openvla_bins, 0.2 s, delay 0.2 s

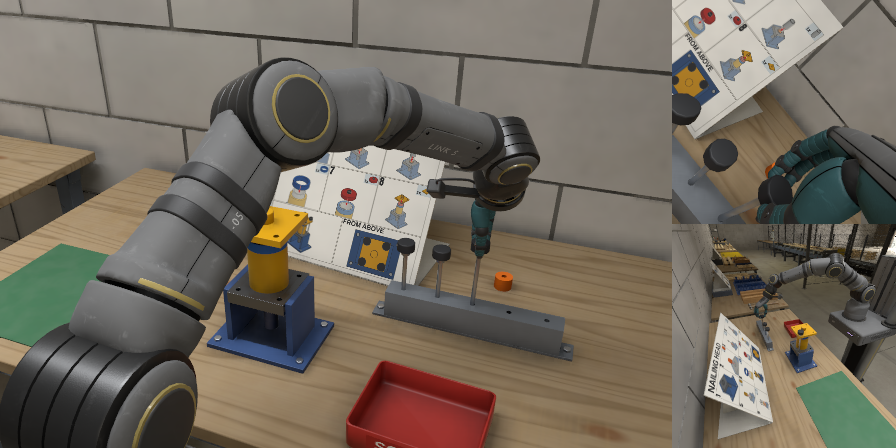R 210 30 900, -2 88 48, 27 -45 85, 20, tips 12 23 104, 21 55 105, 6 56 105. Base. Camera 605, 0 -88 -47

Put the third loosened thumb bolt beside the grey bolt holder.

128 131 130 128 128 128 18 128 128 128 128 128 128 128 128 128 128 128 128
